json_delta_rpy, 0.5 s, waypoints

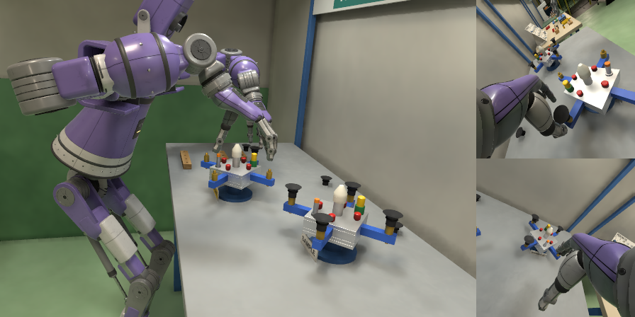R 433 -369 250, 0 0 -100, 100 0 0, 96, tips 15 -12 123, 21 106 124, 4 106 125, -13 107 122. L 433 59 156, 1 0 -100, -57 82 -1, 36, tips 15 -12 125, 15 -82 125, 6 -44 74, -10 -40 66. Base. Camera 502 -1101 468, -10 95 -31, 99 13 6

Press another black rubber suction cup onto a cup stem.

{"right": {"position": {"x": 0.0, "y": 0.3, "z": 0.6}, "rotation": {"roll": -0.1, "pitch": 0.0, "yaw": 0.0}, "thumb": {"thumb_x": 0.0, "thumb_y": 0.1, "thumb_z": 0.0}, "ring": {"ring_x": 0.0, "ring_y": -0.1, "ring_z": 0.0}}, "left": {"position": {"x": -15.8, "y": 94.7, "z": 22.7}, "rotation": {"roll": 0.2, "pitch": 0.4, "yaw": -13.3}, "grip": 0.37, "thumb": {"thumb_x": -0.1, "thumb_y": -0.1, "thumb_z": 0.0}, "index": {"index_x": 0.3, "index_y": 0.7, "index_z": -0.1}, "middle": {"middle_x": 0.0, "middle_y": 0.2, "middle_z": -0.6}, "ring": {"ring_x": 0.0, "ring_y": -0.4, "ring_z": 0.1}}, "base": {"forward": 0.1, "left": -0.1, "turn_left": 0.0}}
